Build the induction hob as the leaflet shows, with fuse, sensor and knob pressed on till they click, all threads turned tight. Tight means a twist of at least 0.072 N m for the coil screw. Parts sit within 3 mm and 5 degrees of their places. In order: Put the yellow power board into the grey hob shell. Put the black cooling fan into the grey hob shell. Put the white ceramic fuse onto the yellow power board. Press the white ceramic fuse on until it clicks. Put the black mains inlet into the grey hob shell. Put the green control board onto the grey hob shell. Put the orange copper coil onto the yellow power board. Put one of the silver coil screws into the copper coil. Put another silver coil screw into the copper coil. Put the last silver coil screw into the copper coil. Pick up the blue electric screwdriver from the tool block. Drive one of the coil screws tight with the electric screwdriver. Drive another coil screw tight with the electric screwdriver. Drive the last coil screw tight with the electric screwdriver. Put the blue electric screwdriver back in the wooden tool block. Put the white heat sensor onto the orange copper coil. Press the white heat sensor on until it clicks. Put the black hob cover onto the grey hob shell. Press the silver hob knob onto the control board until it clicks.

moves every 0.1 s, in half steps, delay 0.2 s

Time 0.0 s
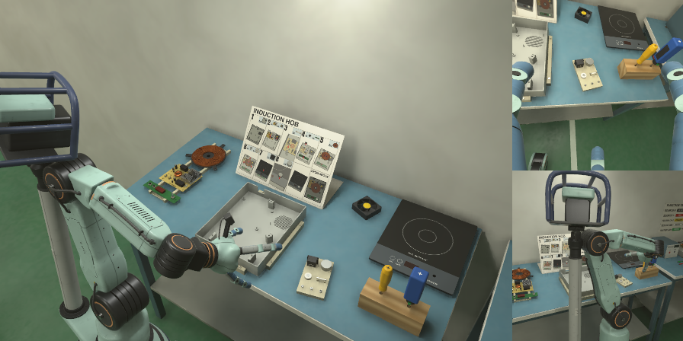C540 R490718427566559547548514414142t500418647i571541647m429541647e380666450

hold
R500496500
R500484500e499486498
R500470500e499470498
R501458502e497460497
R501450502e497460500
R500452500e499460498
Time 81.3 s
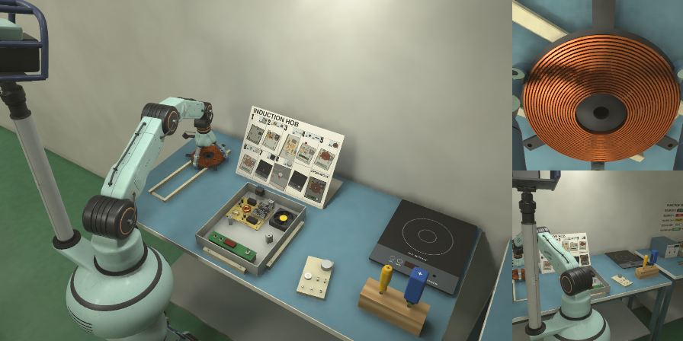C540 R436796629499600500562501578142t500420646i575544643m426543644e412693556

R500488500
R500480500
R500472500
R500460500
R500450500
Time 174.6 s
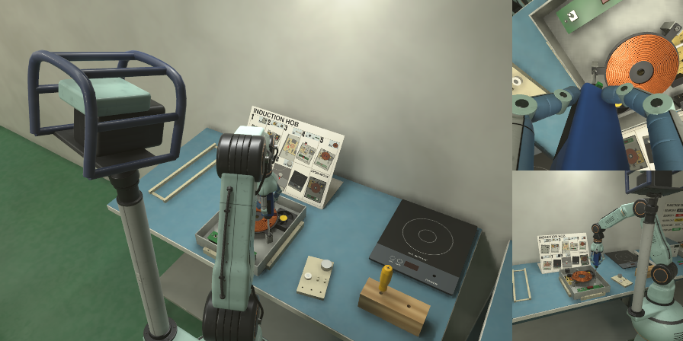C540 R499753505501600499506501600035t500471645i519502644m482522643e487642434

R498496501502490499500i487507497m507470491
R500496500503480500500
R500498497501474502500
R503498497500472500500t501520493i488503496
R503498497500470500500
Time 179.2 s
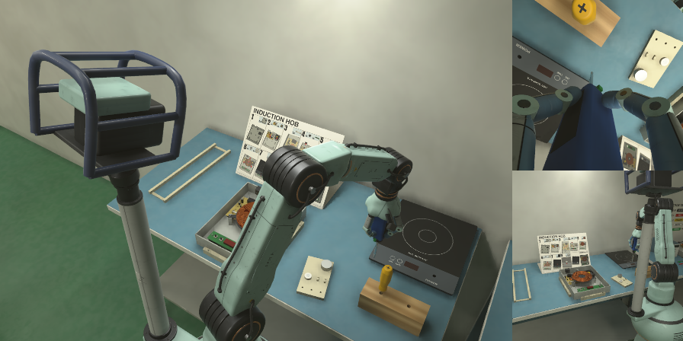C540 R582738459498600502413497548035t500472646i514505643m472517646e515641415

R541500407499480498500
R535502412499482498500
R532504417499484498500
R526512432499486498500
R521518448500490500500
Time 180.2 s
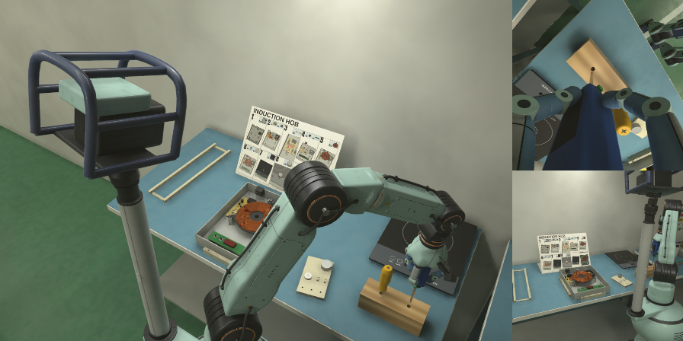C540 R599742423498600501403498523035t500472646i514505643m472517646e523642404

R498508501498506501500
R498516501497508500500
R498520501497506500500
R498522501
R500530500
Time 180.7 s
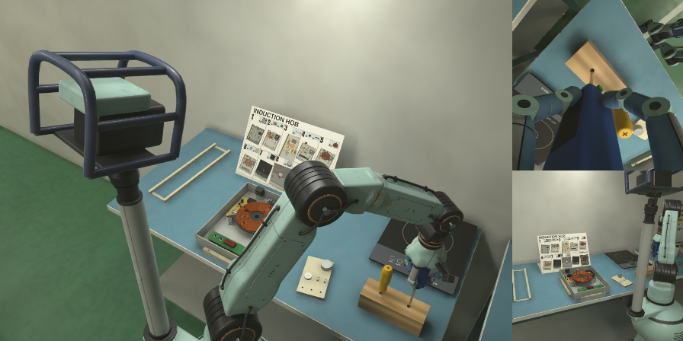C540 R599744423498600500404498527035t500472646i514505643m472517646e524643404

R500540500
R500548500
R497562500t500518494i489496493m523485491
R499572498
R503546500
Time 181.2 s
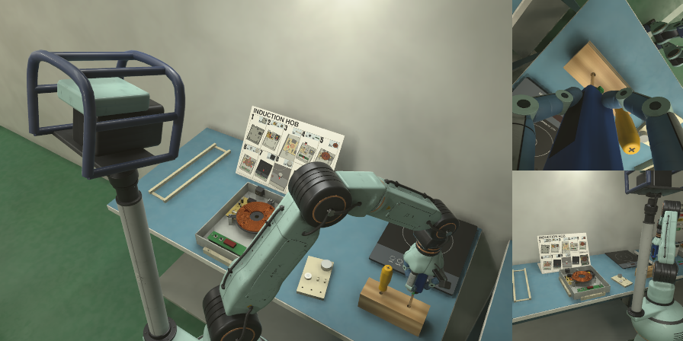C540 R598752423499600500404499528034t500472645i514505643m474518644e528646406

R497516500
hold
Rt500517493i490496494m521482490
hold
hold
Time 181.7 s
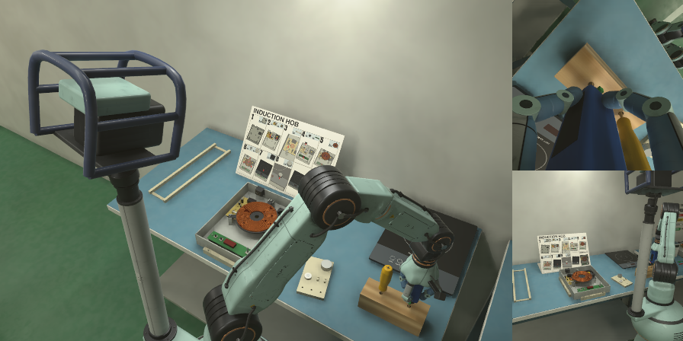C540 R599762423498600499404498528033t500473646i514506643m475519646e531648407

R499500498t500513495i492497496m516487493
Rt500505498i497499498m506495498
Rt500499500i501501500m499500500
Rt500497500i503502500m498501500
Rt500496500i504503500m496502500
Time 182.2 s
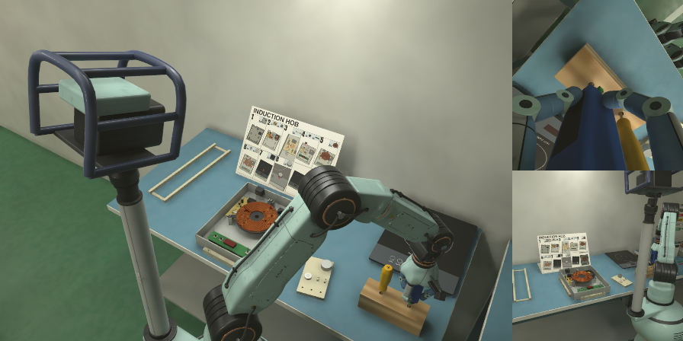C540 R599762423498600499404498528035t500472646i514506643m474520646e531648407

Rt500485500i519512503m486506500
Rt500487500i519513503m487504500
Rt500492500i515511502m494500500
Ri508506501m500497500
hold
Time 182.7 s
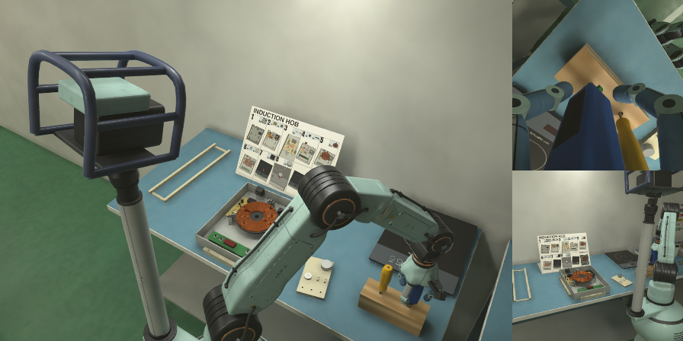C540 R599762423498600499404498528067t500457647i531517646m461524646e531648407

R500498500
R500492500
R500482500
R500464500
R500448500
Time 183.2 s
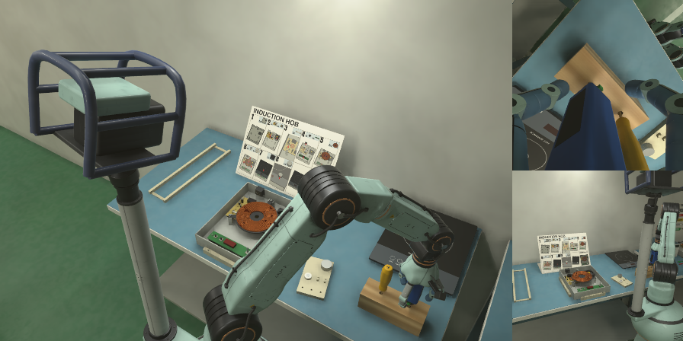C540 R599761423498600499404498528070t500457647i537521647m462522646e530647406

R500432500
R500426500
R500430500
R500440500
R500460500
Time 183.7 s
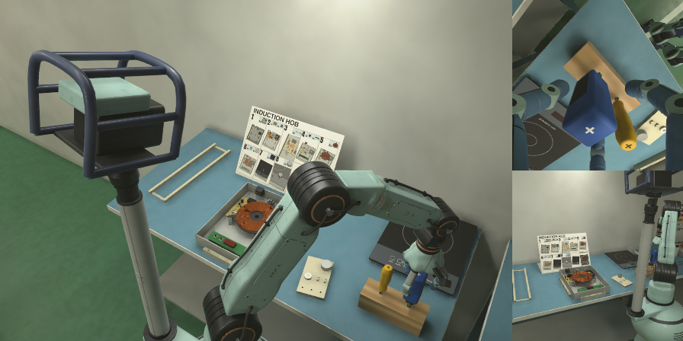C540 R599744423498600499404498528070t500457647i537521647m463522646e523642404

R501476502
R501488502
R500496500
hold
hold
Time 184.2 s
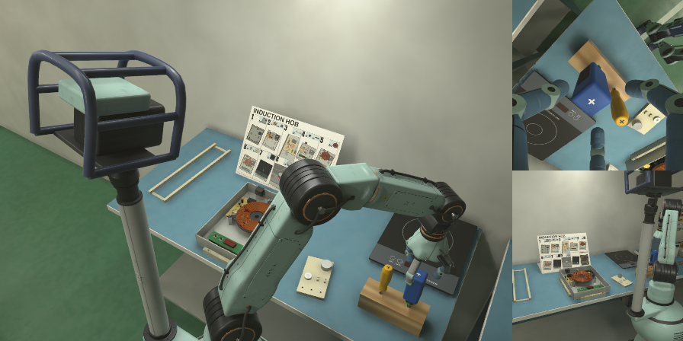C540 R599736423498600499404498528070t500457647i537521647m463522646e521641404

hold
hold
R501500502
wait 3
R496500495500502497500t500512500i490494500m510494500
R491500489503504492500
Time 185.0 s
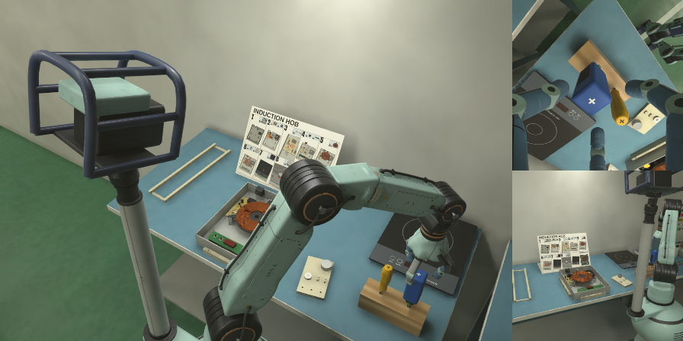C540 R599736423498600499404498528070t500457647i537521647m463522646e522641404

R482500479505506485500t500512500i490494500m510494500
R471502467506508476500t500511500i490494500m510494500
R449508456508512472500t500505500i496498500m508495500
R430516455509518474500t500505500i495498500m504498500
R416530480508520482500t500502499i497499499
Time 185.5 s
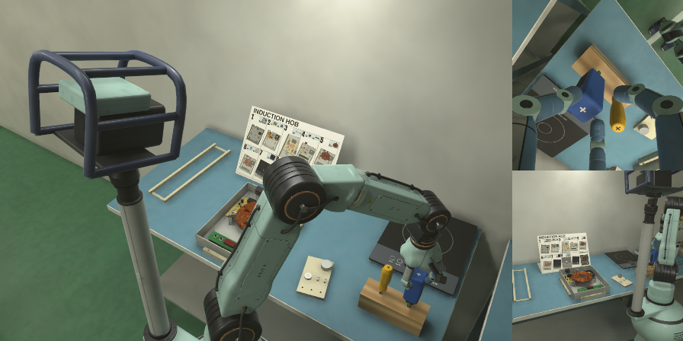C540 R593737416514599503407512535036t500475647i523513647m477513646e508634399

R413542512508520493500t500508497i490494496m508496496
R419548541508518501500t500504498i495497498m505497498
R427552560510518505500t500508497i490494495m511494495
R433552566509518508500t500496502i504502502m496502502
R435550569511518509500m495503503
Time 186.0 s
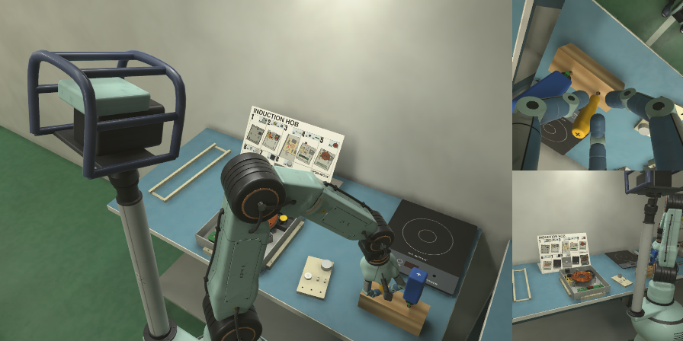C540 R571748421523597507416516552019t500482644i514508644m485509644e494630397

R437550570511520509500
R435552572511520509500
R434552573509518511500
R435550572508518512500
R437550570505518512500
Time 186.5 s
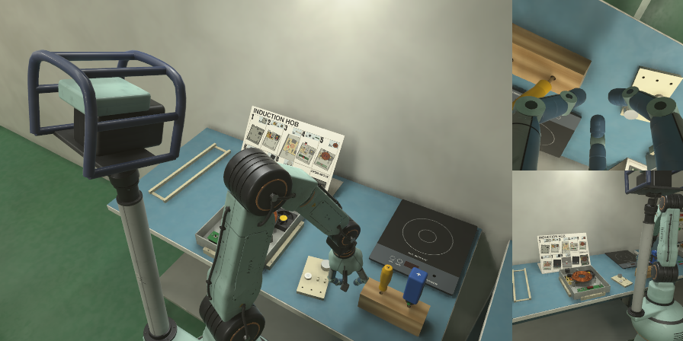C540 R553762440517598511427505568030t500477646i519511646m480511646e497632404

R438550569502518514500
R442548568496518517500
R447546564490516519500
R453544556487514519500
R464540544486512515500
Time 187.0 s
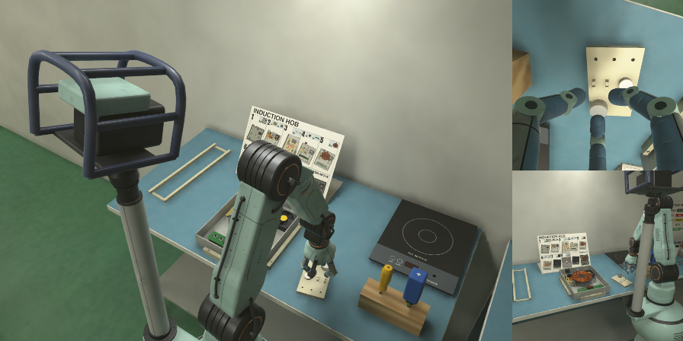C540 R537775458506600506439499579030t500477647i519511646m480511646e503638420

R480526525491506508500
R494510508498502504500
R500500500
hold
R500504500
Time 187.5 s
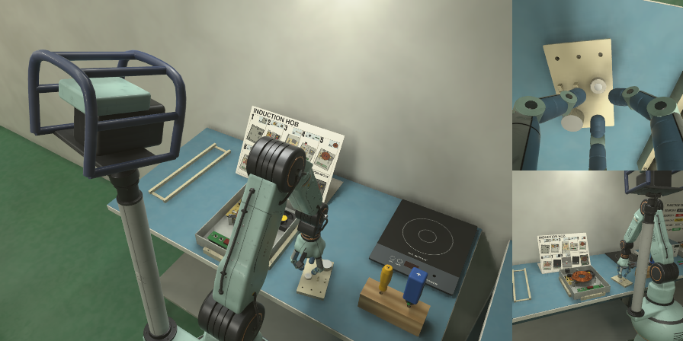C540 R532781464500600499444500583030t500477647i519511646m480511646e506643428

R500528500
R499550498
R499552498
R500538500
R500520500
